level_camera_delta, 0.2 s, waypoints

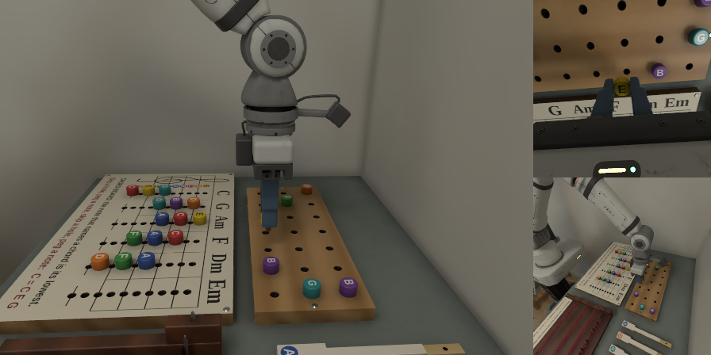R 8 250 493, 0 100 0, 7 0 -100, 21. Camera 305, 1 37 93, 100 -2 0

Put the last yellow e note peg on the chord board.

R402500445500500500491
